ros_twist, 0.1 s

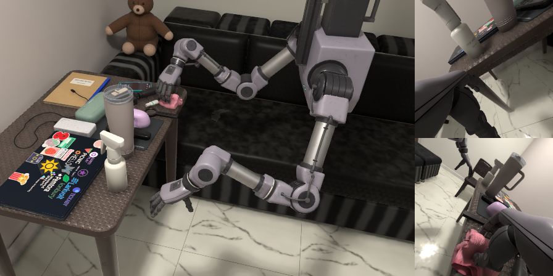R 590 -152 755, 5 9 -99, 43 90 10, 37, tips 15 21 124, 23 73 125, 5 73 125, -13 73 122, -34 73 109. L 512 425 694, 0 0 -100, -100 0 0, 96, tips 15 12 123, 26 -105 124, 5 -106 125, -16 -106 122, -40 -102 103. Base. Camera 409 1306 1665, 1 -79 -61, -100 -5 6

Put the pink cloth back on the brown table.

right_twist: {linear: {x: -0.009, y: -0.006, z: 0.090}, angular: {x: 0.00, y: 0.00, z: 0.00}}
right_gripper: {position: 0.043}
right_thumb: {thumb_x: 0.000, thumb_y: 0.000, thumb_z: 0.000}
right_index: {index_x: 0.000, index_y: -0.009, index_z: 0.000}
right_middle: {middle_x: 0.000, middle_y: -0.012, middle_z: 0.000}
right_ring: {ring_x: 0.000, ring_y: 0.000, ring_z: 0.000}
right_little: {little_x: 0.000, little_y: 0.000, little_z: 0.000}
left_twist: {linear: {x: 0.000, y: 0.000, z: 0.000}, angular: {x: 0.00, y: 0.00, z: 0.00}}
left_gripper: {position: 0.096}
left_thumb: {thumb_x: 0.000, thumb_y: 0.000, thumb_z: 0.000}
left_index: {index_x: 0.000, index_y: 0.000, index_z: 0.000}
left_middle: {middle_x: 0.000, middle_y: 0.000, middle_z: 0.000}
left_ring: {ring_x: 0.000, ring_y: 0.000, ring_z: 0.000}
left_little: {little_x: 0.000, little_y: 0.000, little_z: 0.000}
cmd_vel: {linear: {x: 0.000, y: 0.000}, angular: {z: 0.00}}
